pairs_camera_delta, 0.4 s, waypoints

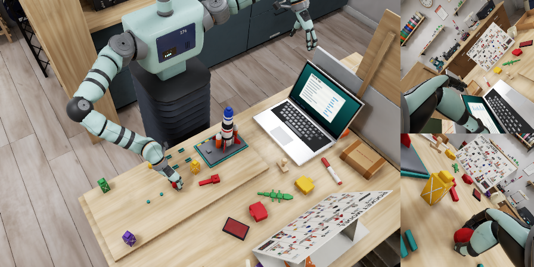R -102 208 1373, 5 62 79, 76 49 -43, 25, tips 13 18 105, 18 57 106, 3 55 106. L 382 -350 1272, 2 60 80, -56 -66 50, 81, tips 13 10 103, 18 -89 104, 3 -90 105. Base. Camera 1254, -2 -60 -80

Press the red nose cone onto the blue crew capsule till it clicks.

R: position x=+4 y=-13 z=-11 grip=-17 thumb thumb_x=+1 thumb_y=+12 thumb_z=-3 index index_x=+0 index_y=-9 index_z=-3 middle middle_x=+0 middle_y=-4 middle_z=-2 | L: position x=+0 y=+0 z=+0 | base forward=+0 left=+0 turn_left=+0.0
